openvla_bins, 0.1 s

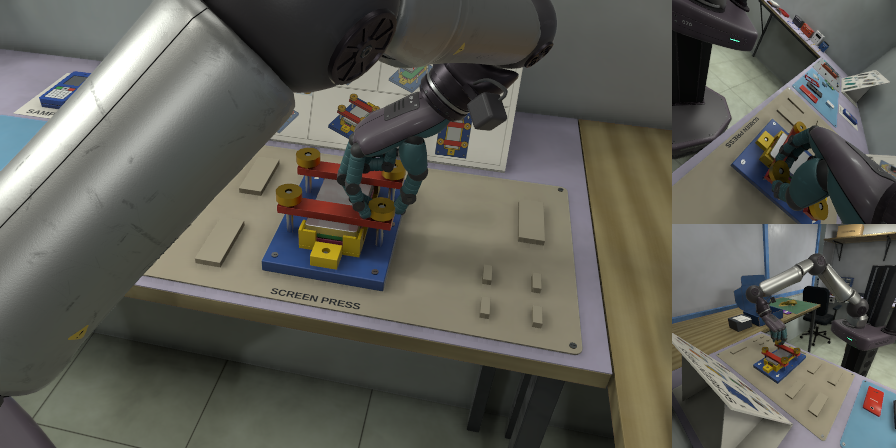R 53 -23 716, -1 78 62, -99 -7 7, 22, tips 13 28 124, 24 65 125, 6 65 125, -9 40 64, -21 39 57. Camera 503, 2 -78 -62

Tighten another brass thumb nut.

127 128 128 127 150 147 19 129 131 127 127 126 128 128 127 128 128 128 127 128 128 127
